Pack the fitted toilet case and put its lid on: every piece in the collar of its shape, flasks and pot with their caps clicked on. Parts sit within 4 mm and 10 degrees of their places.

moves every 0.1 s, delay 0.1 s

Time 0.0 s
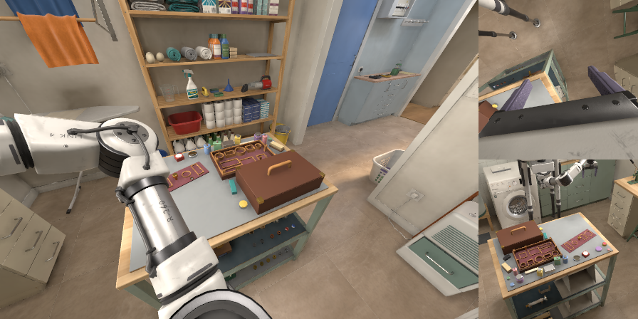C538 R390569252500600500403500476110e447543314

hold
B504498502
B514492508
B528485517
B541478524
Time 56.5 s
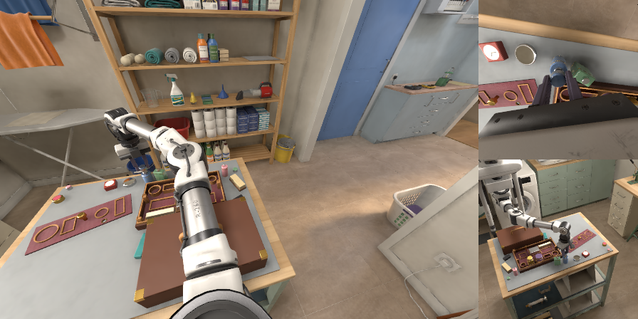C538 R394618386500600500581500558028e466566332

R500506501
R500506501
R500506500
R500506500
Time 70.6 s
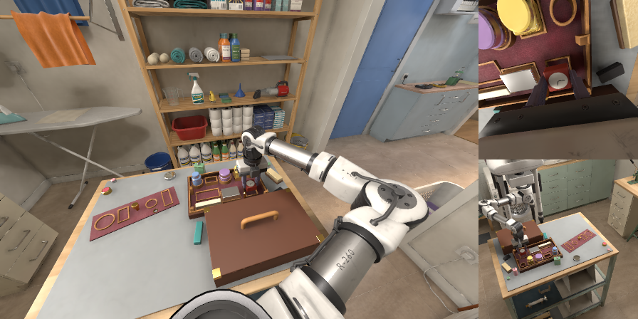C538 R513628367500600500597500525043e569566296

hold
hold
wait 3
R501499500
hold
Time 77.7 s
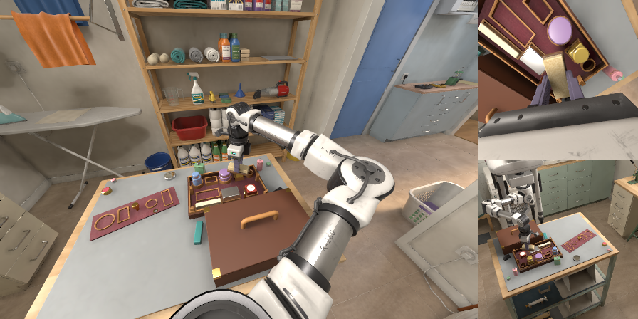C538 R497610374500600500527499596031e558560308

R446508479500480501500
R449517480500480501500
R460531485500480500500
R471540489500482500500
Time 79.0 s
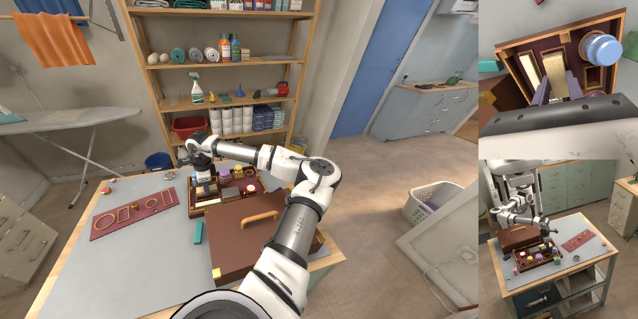C538 R467629363500600500476500597031e547570320

R500506499
R500506499
R500506500
R500506500
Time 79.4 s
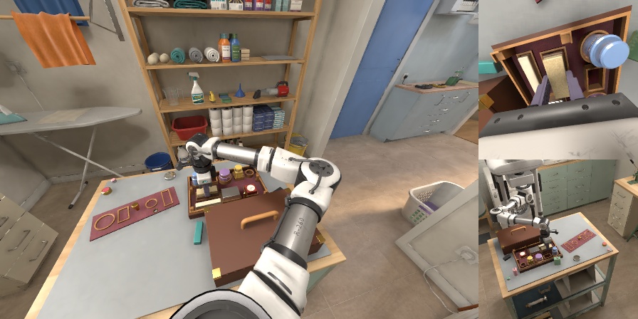C538 R467631363500600500476500597031e547571320

R500506500
hold
hold
hold
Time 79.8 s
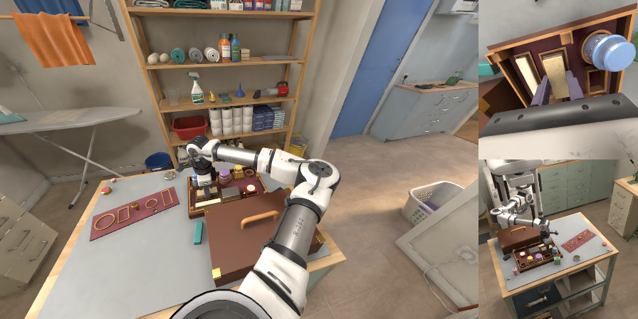C538 R467633363500600500476500597031e547572320

R500501500500500500510
R500501500500500500509
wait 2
R500496500
R500486500
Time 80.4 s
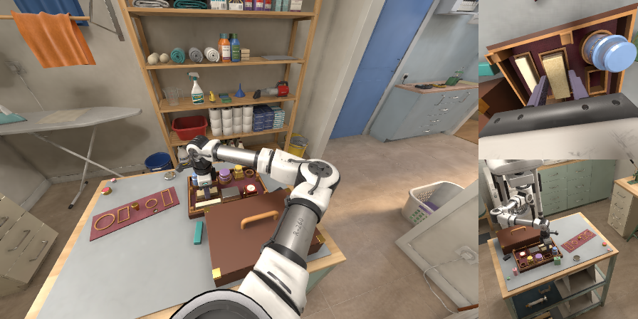C538 R467633363500600500476500597040e547572320

R494476498500498500500
R479471495500496500500
R463475491500495500500
R452484488500494500500
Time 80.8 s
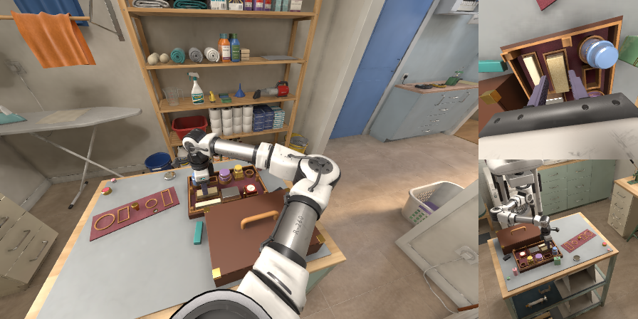C538 R463625362500600500474500596040e544568321

R447493487500494500500
R444498486500494500500
R444500486500494500500
R444501486500494500500
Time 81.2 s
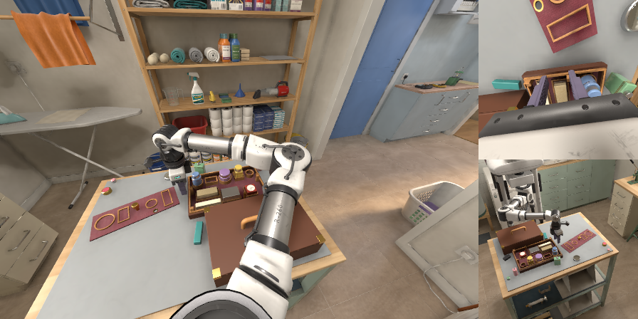C538 R443621357500600500466500594040e528565329

R445501487500494500500
R444501486500494500500
R445502486500494501500
R447504487501494501500
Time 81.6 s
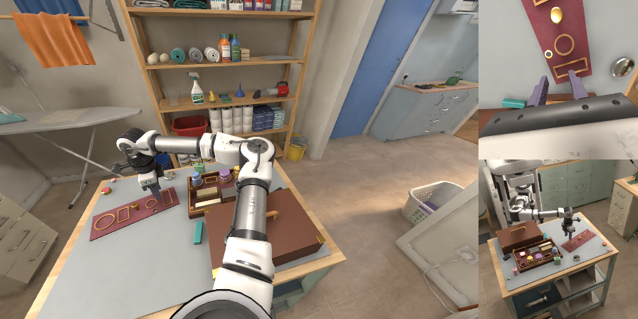C538 R420621352501600500458501591040e508565335

R455507489501495501500
R467509492500496500500
R480509496500497500500
R491505498
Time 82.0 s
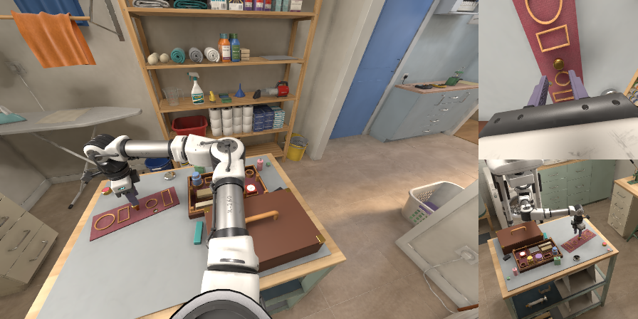C538 R401624347500600500451500587040e491566336

hold
hold
hold
R500507500
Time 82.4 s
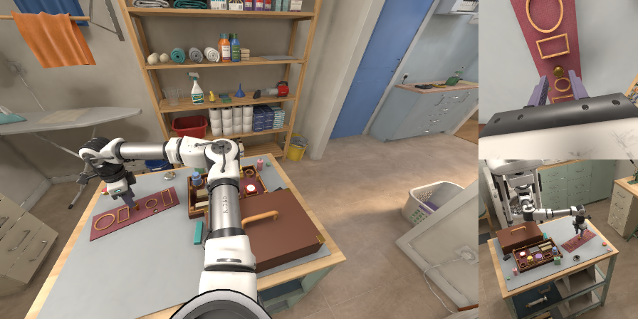C538 R399625347500600500450500587040e488567336

R499514500
R499518500
R500517500e501511501
R500516500e502511501
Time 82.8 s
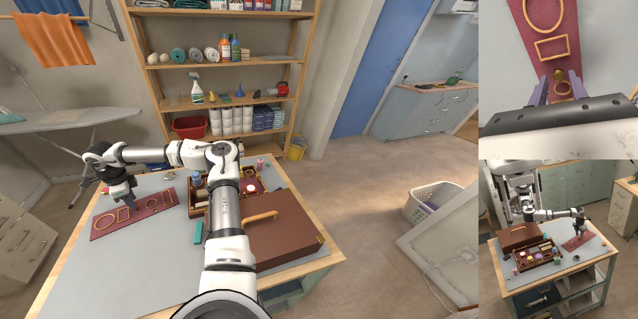C538 R399630347500600500450500587040e488569336

R500514500e501510501
R500508500
hold
hold
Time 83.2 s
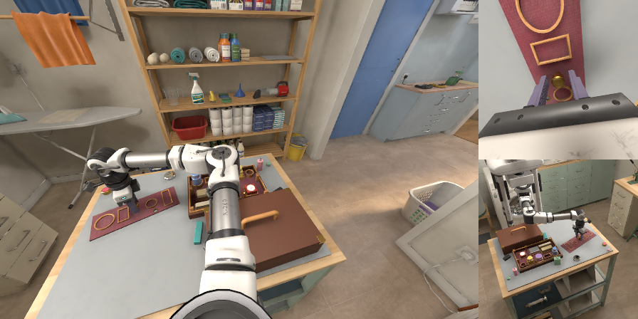C538 R399635347500600500450500587040e488573337

R500500500500500500481
hold
hold
hold
hold
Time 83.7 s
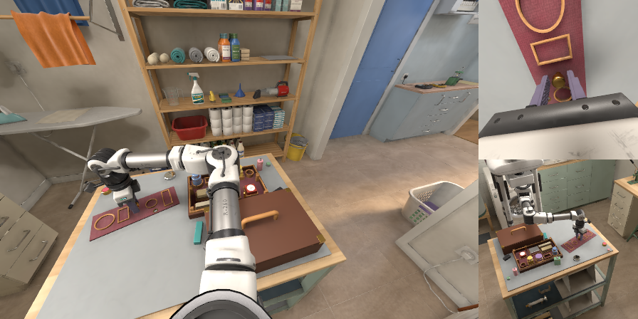C538 R399635347500600500450500587027e488573337

hold
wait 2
R500490500500501500500
R501479501
R506466502500502500500
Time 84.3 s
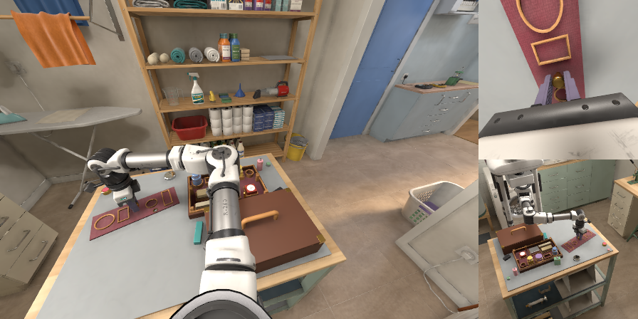C538 R399634347500600500451500587023e489572337

R513458502500503500500
R524455504500504500500
R536457506500504500500
R546465509500504500500
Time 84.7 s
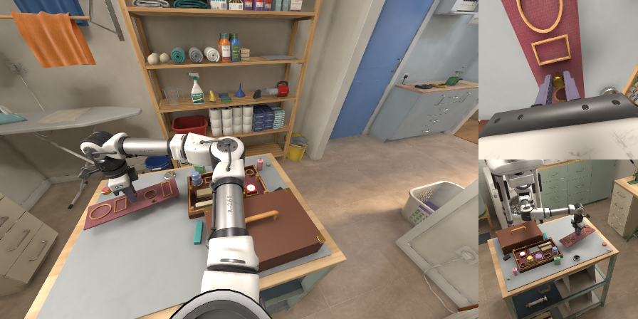C538 R404619348500600500454500589022e493564336

R552473509500504500500
R556482510499505500500
R558488510499505500500
R559493510500504500500
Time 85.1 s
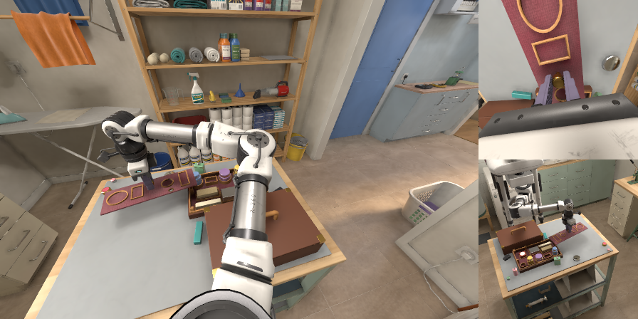C538 R424607351500600500459499591022e512558333

R559496510500504499500
R559499510500505499500
R559501511500505499500
R559503510500504500500
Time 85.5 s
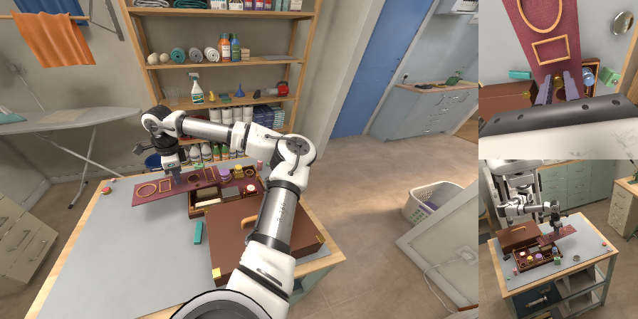C538 R448605355500600500465500594022e533559326

R558505510500504500500
R558508510500504500500
R556512510500504499500
R548517508499504500500
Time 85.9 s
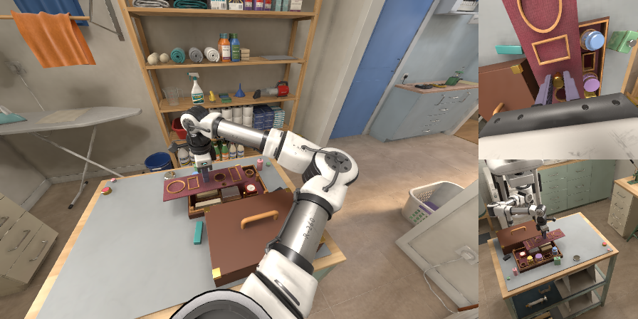C538 R472607359499600501471499596022e551562315

R538521507500503500500
R523521505500502500500
R511518502
R503510500
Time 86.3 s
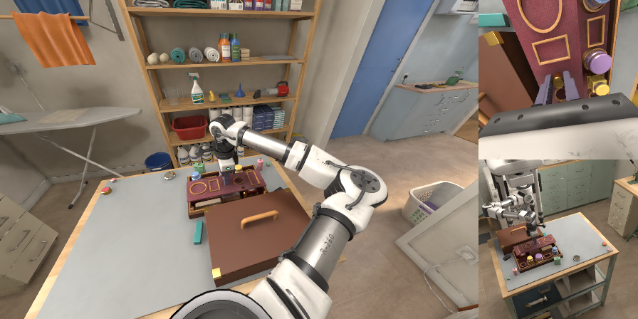C538 R488615361499600500475500597022e560567307

R501504500
hold
hold
R500500500
R500502500
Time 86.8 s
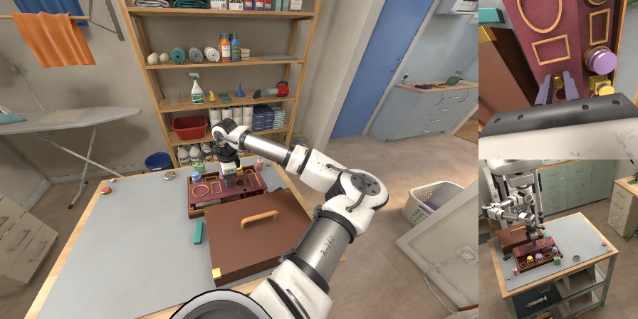C538 R489618361500600500475500597022e561568307

R500503499
R500502499
hold
R500500500
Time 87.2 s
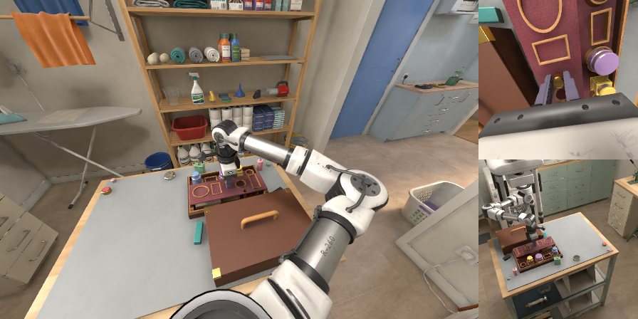C538 R489619361500600500475500597022e561569307

R500502500
R500504500
R499505499
R499505499
R500505499
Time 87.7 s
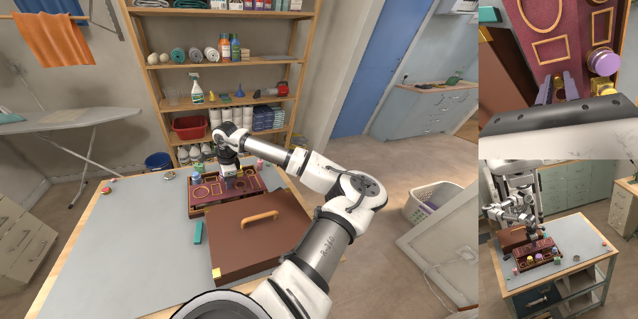C538 R489621361500600500475500597022e561570307

R500506500
R500505500
R500503500
R500500500
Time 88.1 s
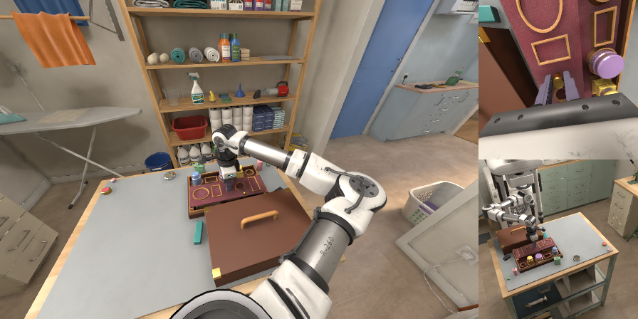C538 R489623361500600500475500597022e561571307

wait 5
R500501501
R500502501500500500509
hold
hold
hold
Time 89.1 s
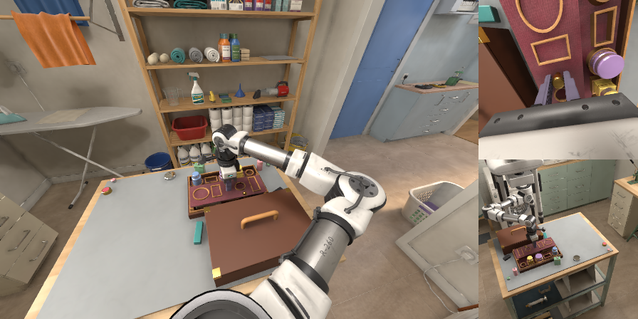C538 R489623361500600500475500597022e561571307

hold
hold
hold
hold
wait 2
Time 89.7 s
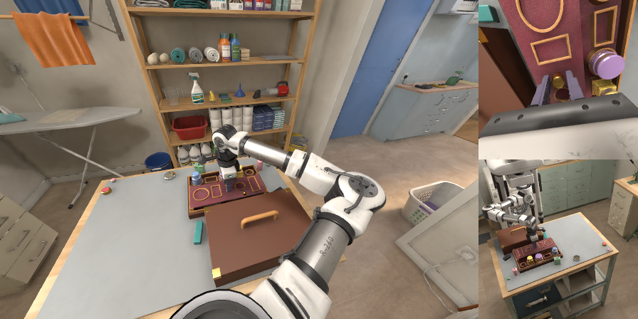C538 R489623361500600500475500597031e561571307

hold
hold
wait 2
R500490500
R502479502
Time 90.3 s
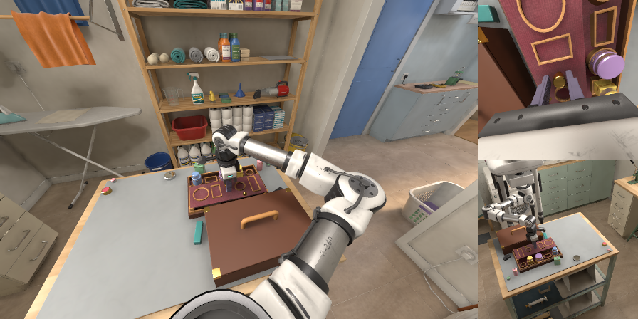C538 R489623361500600500475500597031e561571307

R511473512
R522475524
R532483534
R537491539
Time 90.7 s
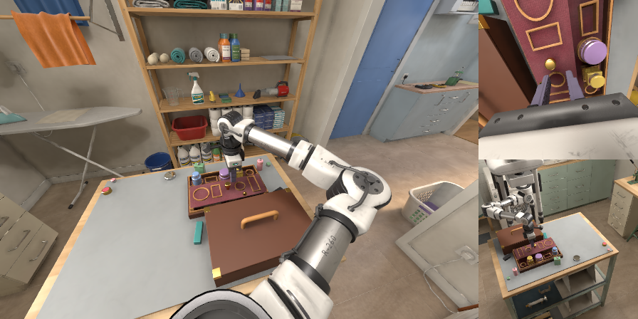C538 R495613367500600500475500597031e561567306

R539496542
R540498543501499500505
R540500543
R540502543501500499509
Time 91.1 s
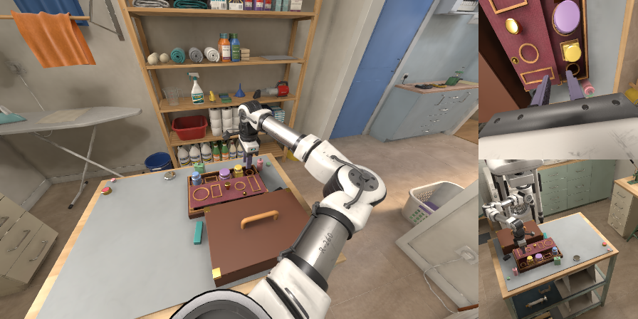C538 R511611384499600500474500597031e560566308

R540504543
R540507543
R538514541
R536521539501499499500
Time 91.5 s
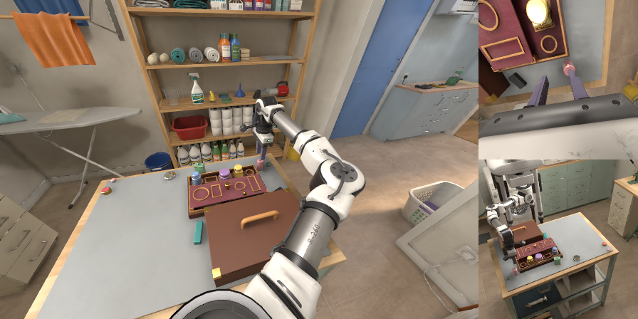C538 R528613401499600500475500597040e554567314

R530530533
R524537526
R514535516
R506527508
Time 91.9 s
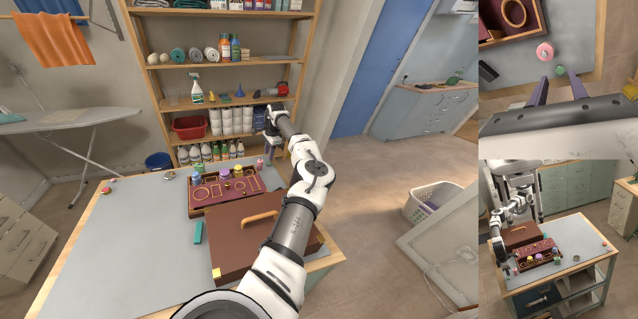C538 R539625412499600500474500596040e544572322

R501514503
hold
R500501500
hold
